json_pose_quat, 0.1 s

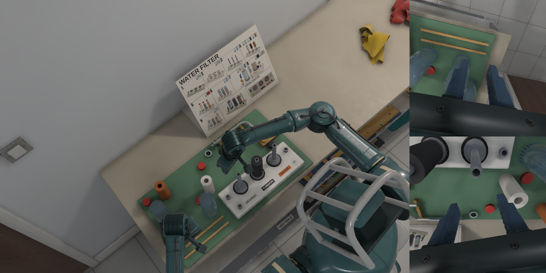R 493 68 1021, 13 4 -99, -26 97 1, 54. L 360 361 1062, 0 0 -100, 0 100 0, 28. Base. Camera -39 374 2393, 44 -20 -88, -62 -78 -13
{"right": {"position": [0.493, 0.068, 1.021], "rotation": [0.066, -0.129, 0.989, 0.012], "gripper": 0.054}, "left": {"position": [0.360, 0.361, 1.062], "rotation": [0.002, -0.001, 1.000, 0.002], "gripper": 0.028}, "base": [0.000, 0.000, 0.000]}

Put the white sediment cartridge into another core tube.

{"right": {"position": [0.515, 0.117, 1.008], "rotation": [0.099, -0.185, 0.978, 0.018]}, "left": {"rotation": [0.002, -0.001, 1.000, 0.001]}}
